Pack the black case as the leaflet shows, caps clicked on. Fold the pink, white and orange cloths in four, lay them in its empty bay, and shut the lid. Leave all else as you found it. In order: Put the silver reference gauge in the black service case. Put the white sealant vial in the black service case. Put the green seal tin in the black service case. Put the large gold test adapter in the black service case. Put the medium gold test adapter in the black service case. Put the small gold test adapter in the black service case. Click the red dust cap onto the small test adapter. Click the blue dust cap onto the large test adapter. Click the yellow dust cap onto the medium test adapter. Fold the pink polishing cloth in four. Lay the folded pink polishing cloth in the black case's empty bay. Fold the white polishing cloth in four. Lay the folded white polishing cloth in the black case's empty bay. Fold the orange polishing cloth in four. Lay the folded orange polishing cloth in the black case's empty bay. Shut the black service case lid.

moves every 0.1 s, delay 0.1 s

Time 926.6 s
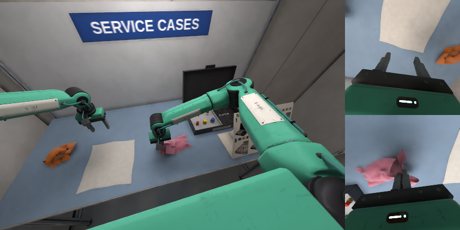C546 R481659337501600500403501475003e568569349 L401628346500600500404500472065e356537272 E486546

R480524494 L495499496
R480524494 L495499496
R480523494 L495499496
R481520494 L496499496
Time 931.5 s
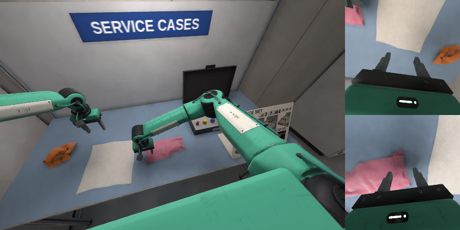C546 R458670332500600500403500475057e543581346 L397628344500600500404500472065e354538268 E486546

R515470512 L502499499
R519473515500500500506
R521476516
R522477517500500500507
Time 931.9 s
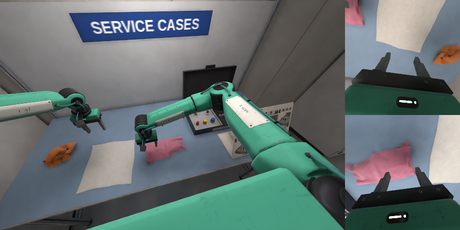C546 R466656338500600501403500475070e554571349 L397628344500600500404500472065e354538268 E486546

R522476517
R521476517499500500506
R521477517
R522477517500500499505
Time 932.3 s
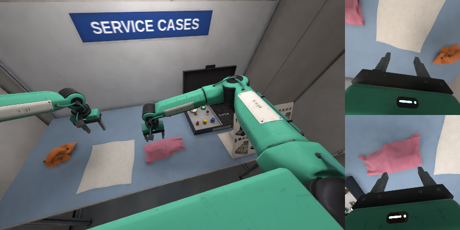C546 R475646346500600500403500475083e564565350 L397628344500600500404500472065e354538268 E486546

R520479515
R516482513
R512487509
R508492505
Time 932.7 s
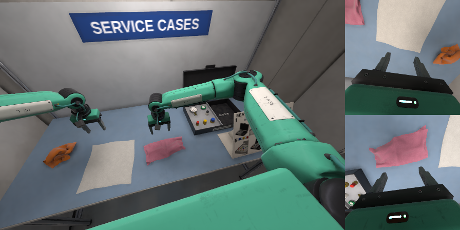C546 R481638352500600500403500475088e572560349 L397628344500600500404500472065e353538268 E486546

hold
hold
R501499499
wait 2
R501502498
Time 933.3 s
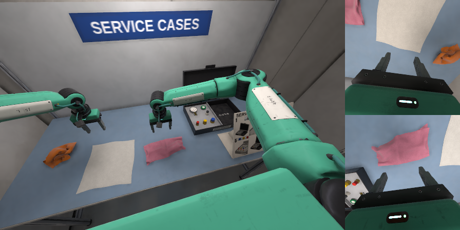C546 R482638353500600500403500475088e573560349 L397628344500600500404500472065e354538268 E486546

R501506497
R502513496
R503520494
R504525493
